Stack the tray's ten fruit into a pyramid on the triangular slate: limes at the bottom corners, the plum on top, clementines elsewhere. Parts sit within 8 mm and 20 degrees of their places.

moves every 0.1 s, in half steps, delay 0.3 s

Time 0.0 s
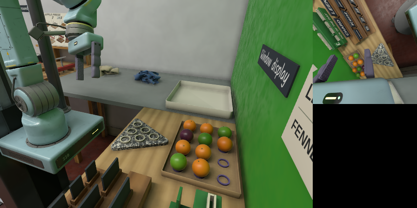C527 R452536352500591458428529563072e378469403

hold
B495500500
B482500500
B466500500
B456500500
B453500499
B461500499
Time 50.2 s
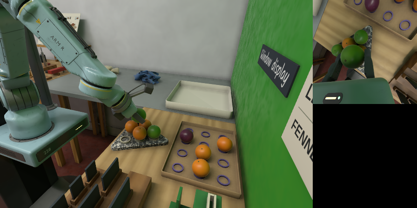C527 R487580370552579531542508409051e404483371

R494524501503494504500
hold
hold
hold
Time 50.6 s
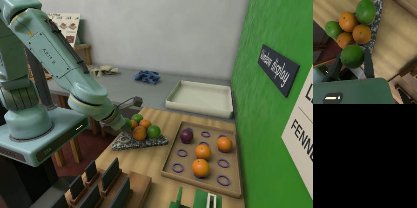C527 R477590369541582540553514417051e406486365

hold
R498516500
R494534501
R496540503
R501532504
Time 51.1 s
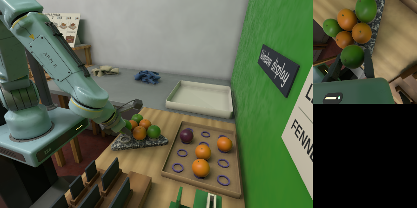C527 R477591370540582541554515417051e406486364

R502522502
R502514500
hold
R500500500500500500507
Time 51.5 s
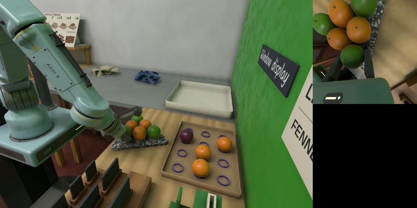C527 R476598370540582541554515417051e409490360

hold
hold
hold
hold
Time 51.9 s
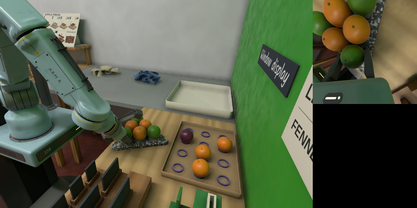C527 R477600370540582541554515417051e410491359

hold
R502496498
R500490492
R496474489
R496456482498502500500
R521442473495514495500
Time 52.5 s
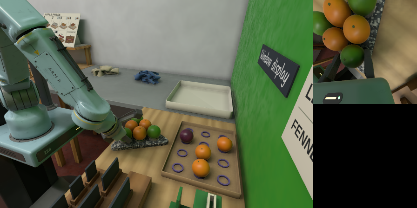C527 R477600370540582541554515417058e410491359

R548434464494526491500
R565436458492532489500
R571442459489532488500
R577448458489532488500
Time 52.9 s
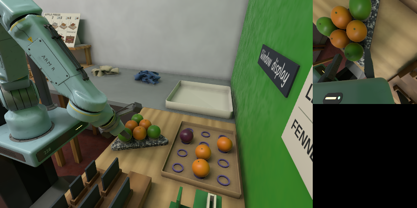C527 R478591366543582538550513415058e406487364

R579452455491532488500
R580460455491534488500
R582468452489534488500
R584482452489532488500
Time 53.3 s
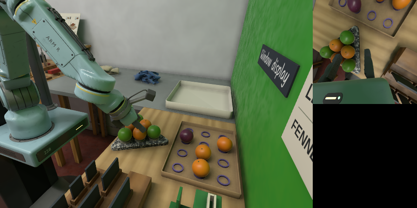C527 R493578357557580520530503405058e407484370

R586496450491534488500
R582518452491534488500
R573536456489532488500
R557552460490530490500
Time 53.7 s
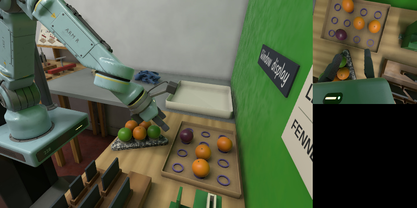C527 R510571346566575500505495400058e415487374

R542560467492528491500
R527554480494522493500
R512540489495514495500e516530470
R503522493
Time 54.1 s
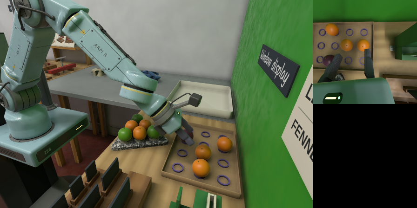C527 R526577337570568479481489402058e428496374

R502508498500502498500
hold
hold
R500502502
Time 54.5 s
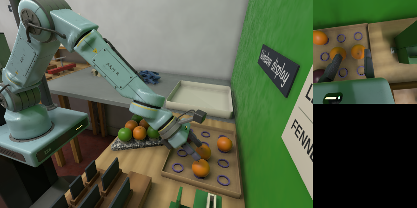C527 R530585334569565468470487406058e432503369

hold
hold
hold
R501518496
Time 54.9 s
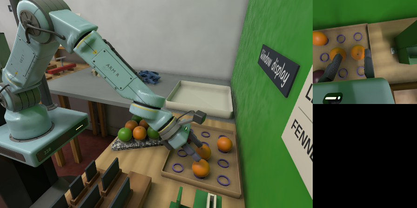C527 R530585334570564468469487406058e432503368

R505536493
R508548490
R512548491
R512546489
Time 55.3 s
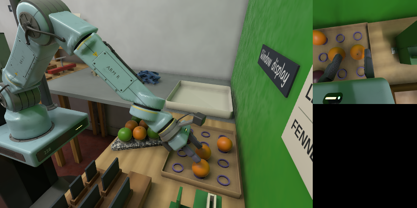C527 R530588333570564468469487406058e432504367

R511538492
R507524496
R504514497
R502508500
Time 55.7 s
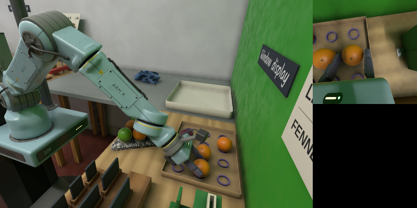C527 R532598331570564468469487406058e436512360

hold
R501500504
R500498502500500500493
hold
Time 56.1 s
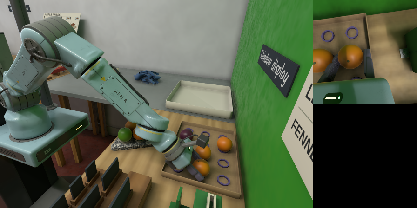C527 R533601331570564468469487406058e437515358

hold
hold
hold
hold
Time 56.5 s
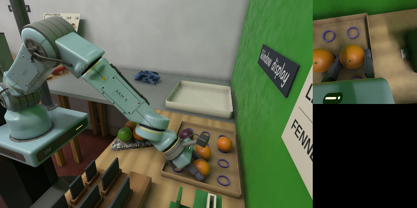C527 R533601331570564468469487406052e437515359

R500484500
R496466503
R480454521501502504500
R461454541504504507500
R445456560506506507500
R434464567506506507500
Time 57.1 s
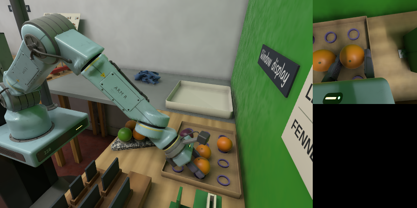C527 R533597331570564468469487406052e436512360

R429472572506506509500
R428476574508506509500
R426478577508506509500
R427480572506506509500
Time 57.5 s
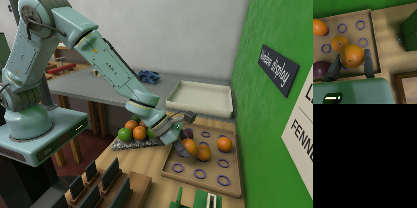C527 R522588343565569468466489406051e430498373

R428484574506506509500
R426486575506506509500
R426488575506506509500
R426488577506506509500
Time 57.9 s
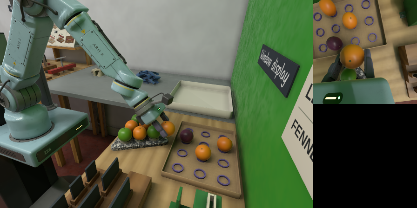C527 R507583359560574469463491407051e421487386

R431492570506506509500
R437496562506504507500
R455502548505504505500
R470506531503504504500
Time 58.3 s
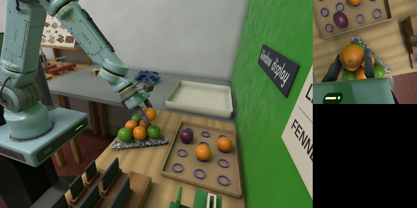C527 R491580375554579470460493409051e410479396

R485506515
R495502505500500502500
hold
hold
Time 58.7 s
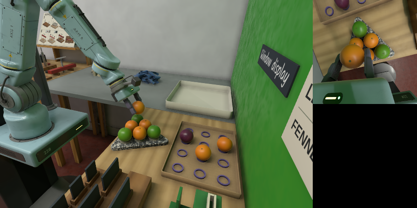C527 R481580385550582471457495410051e403476401

hold
R502516502
R504532501
R504536501
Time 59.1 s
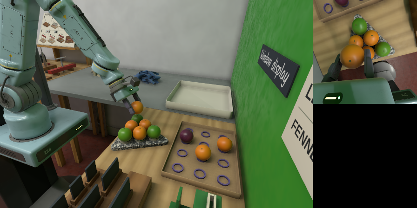C527 R480580386549582471457494410051e403476401

R500530500
R498520500
R500512500
hold
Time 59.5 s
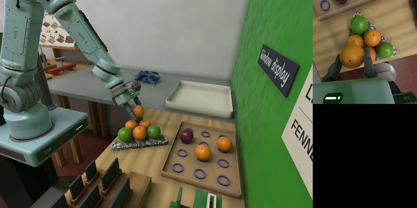C527 R481585386549582471457494410051e407478400

R500502500500500500507
hold
hold
hold
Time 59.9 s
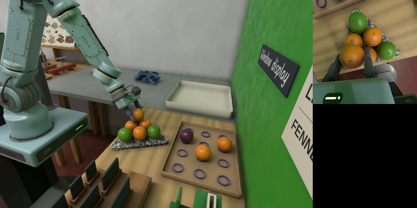C527 R481588386549582471457494410051e410479400

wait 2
R498496498
R493488497
R490472500
R491458504
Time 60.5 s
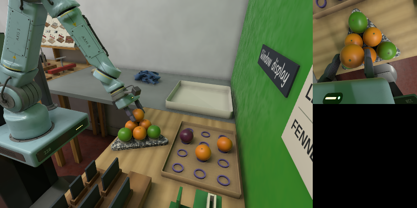C527 R481588386549582471457494410058e410479400

R512458491501502496500
R541468473501506494506
R568488453501510494500
R581502447500510492500
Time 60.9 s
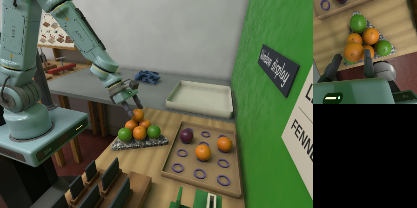C527 R480582386550582471457495410058e404476401

R588510441500510490500
R586512443500508490500
R584514442500510490500
R585516439500510490500
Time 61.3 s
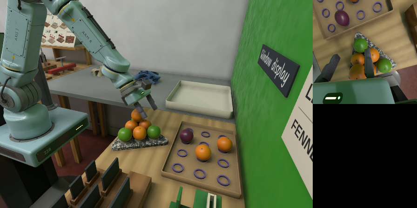C527 R494580376552579468451498413064e410479398

R586516443500510490500
R586518443500510490500
R579520447500508490500
R570518453500508492500
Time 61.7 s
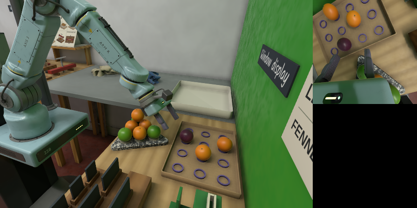C527 R513583363555575464444502417064e424488393

R552516467501506494500
R535514481499504494500
R516508490
hold
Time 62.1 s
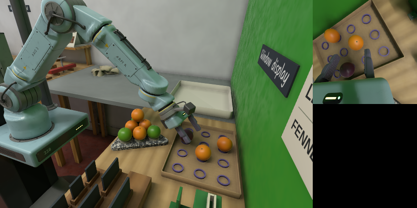C527 R529587352557572461439505421064e436499387

R500500500
hold
hold
hold
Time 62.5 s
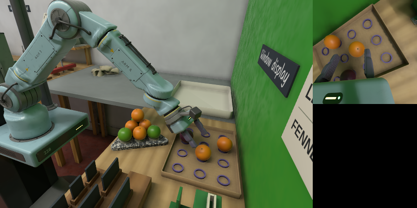C527 R532588350558571460438506422064e439503386

R507514496
R515530495
R519542492
R517544492
R515542493
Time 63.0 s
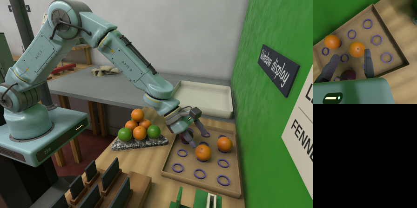C527 R532590350558571460438506422064e440503386

R511534496
R508522498
R506512499
R504506499
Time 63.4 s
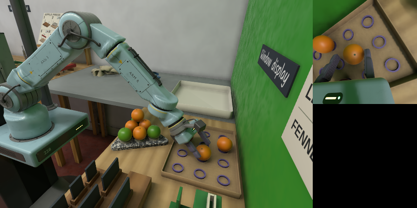C527 R536599349558571460438506422064e446510386

R502502502
R501500504
hold
R500500500500500500486
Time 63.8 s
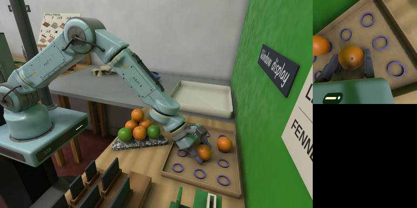C527 R537602348558571460438506422064e448513386

hold
hold
hold
hold
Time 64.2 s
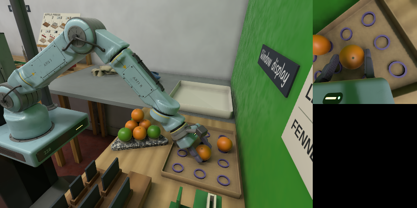C527 R537602349558571460438506421064e448513387

hold
R498482500
R493464504500500502500
R469454517499506506500
R443458532496510511500
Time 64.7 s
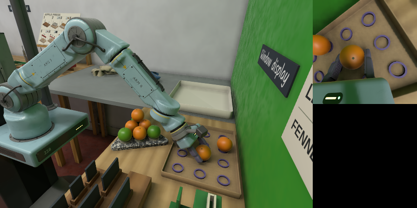C527 R537602349558571460438506421051e448513387

R423458544495512513500
R412458549495514513500
R408462548493516516500
R404462550493516516500
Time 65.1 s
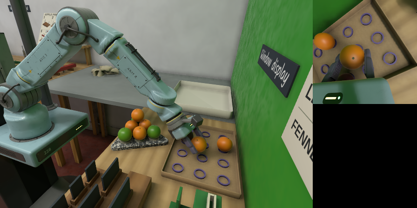C527 R531594352554572457435502424051e442505388

R405464552493516516500
R407466552495516515500
R412472549495516515500
R421478543495514513500
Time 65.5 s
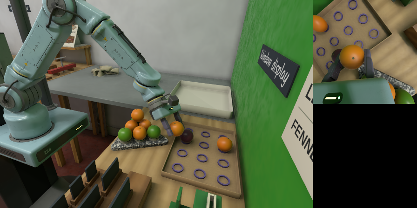C527 R512585363541575448428492431051e431492397

R439488533496510511500
R460496523498508509500
R480500510
hold
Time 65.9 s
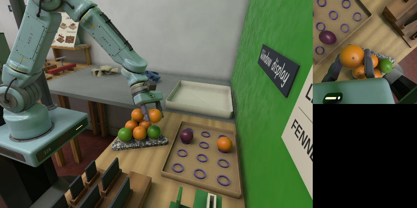C527 R493579373527577442422482440051e420484404

R498500500
hold
R500500500
hold
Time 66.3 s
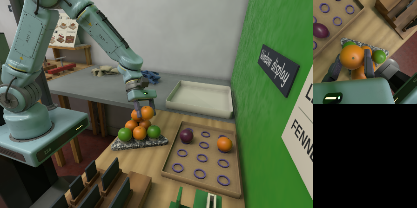C527 R488579376522577440421478442051e418483406

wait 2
R498516500
R496532501
R496536503
R498530502
R498522502
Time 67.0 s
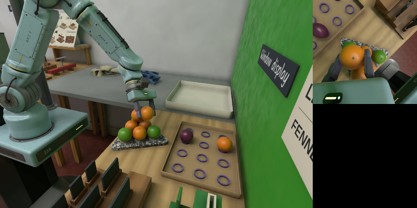C527 R488580376522577440421478442051e418483406

R498512502
R498504502
R500502500500500500507
hold
